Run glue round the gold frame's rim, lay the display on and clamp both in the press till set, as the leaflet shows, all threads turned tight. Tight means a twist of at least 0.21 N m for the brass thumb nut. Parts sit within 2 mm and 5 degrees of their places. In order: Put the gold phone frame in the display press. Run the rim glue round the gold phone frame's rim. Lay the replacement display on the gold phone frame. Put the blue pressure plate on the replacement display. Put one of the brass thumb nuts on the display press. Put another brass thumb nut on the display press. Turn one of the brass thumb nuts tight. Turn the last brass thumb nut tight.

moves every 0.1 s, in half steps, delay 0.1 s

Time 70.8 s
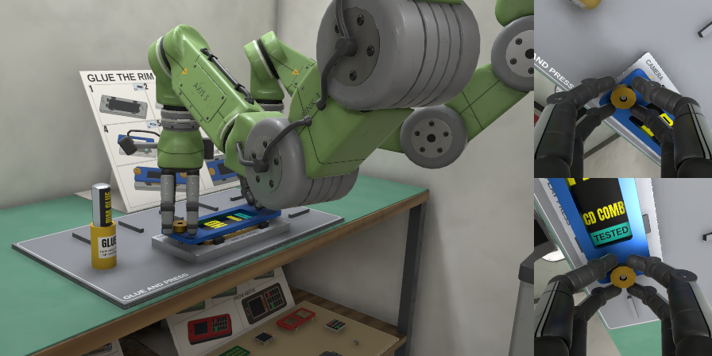C515 R499573493500600500442500581009t520488645i518512644m482512644r482489643e566535462 L468573454500600500486500599017t519517647i518483647m482483646r482517647e510533394

hold
Ri500499500r500501500
hold
R499500498500476500500r500502500 L502500499500476500500
R499500498500434500500i500499500 L502500499500434500500
R501498497500398500500i500499500r500502499 L502498499500400500500
R502498499500382500500 L501498497500382500500
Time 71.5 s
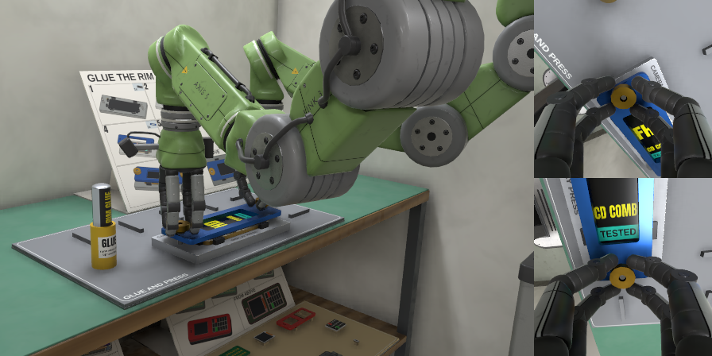C515 R499573493500600500415500552008t520488645i518512644m482511644r482489644e566534462 L468573454500600500449500586017t519517647i518483647m482483646r482517647e510531394

R502498499500376500500 L501498497500376500500
R501500497500374500500r500503499 L501500497501374502500e501490497
R501500497500374500500 L500498500501374502500
R501500497500374500500r500502499 L502498499500374500500
R501500497500374500500 L501500497502374499500
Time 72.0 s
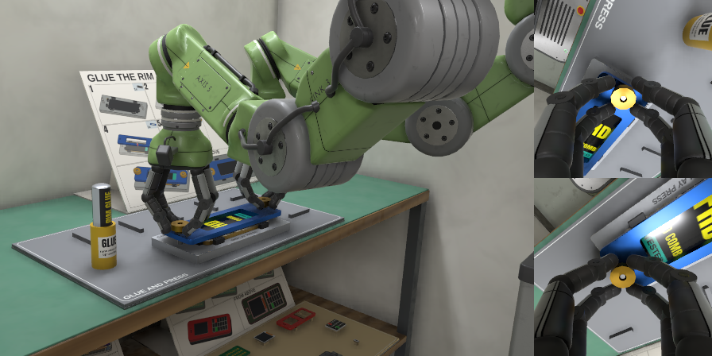C515 R499573493500600500410500457009t520488645i518512645m482511644r482490644e567530462 L468573454500600500400500504017t519517647i518483647m482483646r482517647e511528393

R501498497500374500500r500503499 L501498497502374499500
R501498497500374500500 L502498499500374500500
R502498499500374500500 L502498499500374500500
R502500499502374499500 L502500499500374500500
R502498499502374499500 L501500497500374500500
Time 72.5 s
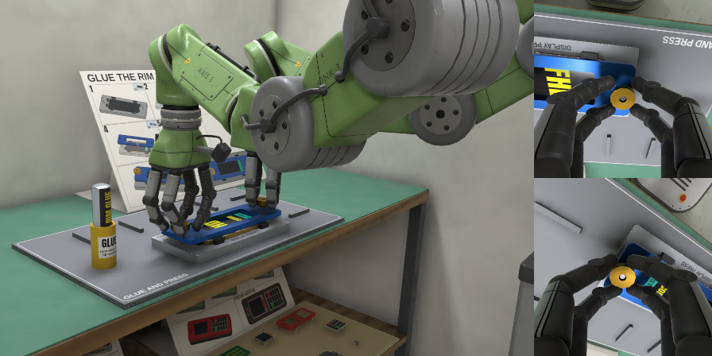C515 R499573493500600500500500400009t520488645i518512645m482511644r482492643e568526461 L468573454500600500453500412017t519517647i518483647m482483646r482517647e512523392

R501498497500374500500i500498499e502492499 L501498497500376500500e502486499
R502498499500374500500r500502499 L502498499501376502500
R502498499500374500500 L502498499501374502500
R502500499500374500500 L502500499500374500500
R502500499500374500500i500498500 L502498499502374499500
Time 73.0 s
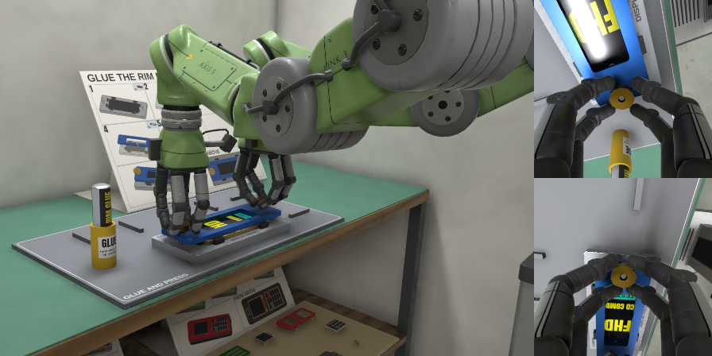C515 R499573493500600500590500456008t520488645i518512644m482511644r482492643e568522461 L468573454500600500559500419017t519517647i518483647m482483646r482517647e512518391

R502498499500376500500 L502498499502374499500e500490500
R502498499500374500500r500501499e500488500 L502498499500374500500e500500500
R503500501501374502500i500497499e500500500 L500500500500374500500e498504501
R503500501501374502500t498501502i500503502m500505503r500493504 L502500499500374500500t500495500i500505500m500505500r500495500
R502498499500374500500r500493504e502478499 L502498499501374502500e500502500
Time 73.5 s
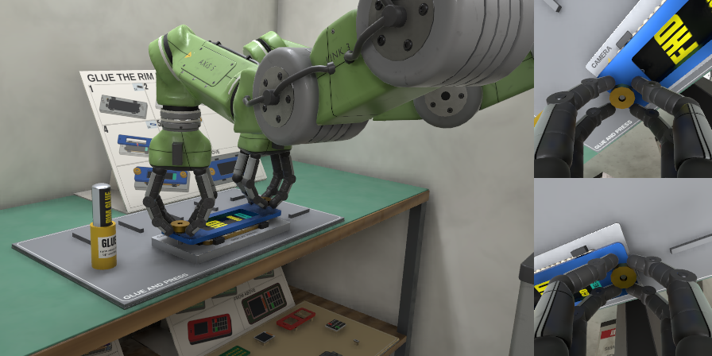C515 R499573493500600500579500561009t520488645i518512645m482511644r482490643e569519461 L468573454500600500598500517017t519516647i518483647m482483646r482517647e512516391

R501498497500374500500t499498501i500502501m500502502r500495503 L501498497501376502500t500495500i500505500r500495500
R501500497500374500500t500507497i500487496m500487496r500511497 L501498497500376500500t500498499i500503499m500503499r500497499
R502500499500428500500t500516492i500475488m500475488r500524489 Lt500492496i500512495m500511495r500488495
R502498499500522500500t500520490i500471484m500471484r500529484e498496501 L502500499500520500500t500487494i500517492m500517492r500483492
R501498497500594500500t500513494i500481490m500481490r500518490 L502500499500594500500
